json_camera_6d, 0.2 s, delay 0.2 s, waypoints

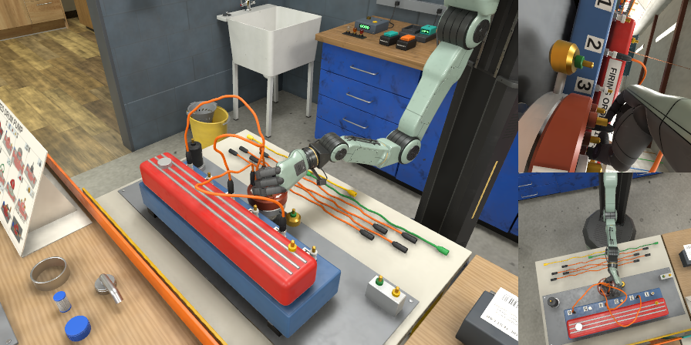R -18 36 1084, -93 20 30, -21 38 -90, 11, tips 22 35 128, 23 78 130, 8 53 89, -14 48 84. Base. Camera 1618, -1 -81 -59
{"arm": {"position": [-0.018, 0.036, 1.084], "rotation": [0.291, 0.904, 0.314, -0.205, 0.380, -0.902], "gripper": 0.011, "thumb": [0.022, 0.035, 0.128], "index": [0.023, 0.078, 0.130], "middle": [0.008, 0.053, 0.089], "ring": [-0.014, 0.048, 0.084]}, "base": [0.000, 0.000, 0.000]}

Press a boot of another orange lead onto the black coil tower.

{"arm": {"position": [0.042, -0.003, 1.078], "rotation": [0.285, 0.905, 0.316, -0.204, 0.379, -0.903], "gripper": 0.010, "thumb": [0.022, 0.035, 0.128], "index": [0.023, 0.079, 0.131], "middle": [0.008, 0.053, 0.090], "ring": [-0.014, 0.049, 0.080]}, "base": [0.000, 0.000, 0.000]}
